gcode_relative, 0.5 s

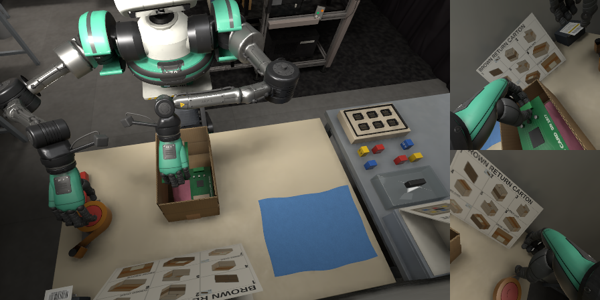R 555 -242 1067, 1 0 -100, 100 0 1, 40, tips 15 20 124, 21 74 126, 4 74 125, -12 74 122, -28 76 109. L 479 -33 1024, 0 1 -100, -100 7 0, 11, tips 14 -34 125, 20 -59 125, 4 -60 125, -12 -59 121, -27 -57 109. Base. Camera 818 66 1711, -50 9 -86, 17 99 0

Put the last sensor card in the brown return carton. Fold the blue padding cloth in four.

T1 G91 G1 X0.0 Y0.0 Z0.0 A0.0 B0.0 C0.0 S39.8
T2 G91 G1 X0.7 Y-2.7 Z-61.7 A-0.3 B-0.3 C0.9 S0.0
T2 M100 (thumb) 1.4 -0.6 -0.9
